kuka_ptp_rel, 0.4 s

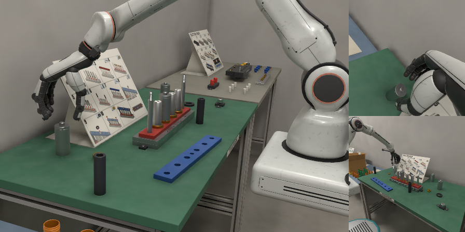R joints -8 33 88 16 28 -42, 768 155 131, 0 0 -100, 91 41 0, 68, tips 21 22 176, 30 111 178, 6 111 178, -17 111 172, -39 115 155. Torso joints 507. Base. Camera 31 1015 480, 38 -88 -30, -91 -41 5

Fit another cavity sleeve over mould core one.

PTP_REL {A1 0.11, A2 0.43, A3 0.09, A4 0.74, A5 -0.51, A6 -0.59}
GRIP(62.8)
SET_thumb({thumb_x 0.0, thumb_y 4.6, thumb_z 0.0})
SET_index({index_x -1.0, index_y -4.0, index_z 0.5})
SET_middle({middle_x 0.0, middle_y -3.0, middle_z 0.0})
SET_ring({ring_x 0.0, ring_y -3.1, ring_z 0.0})
SET_little({little_x 0.0, little_y -4.4, little_z -0.4})
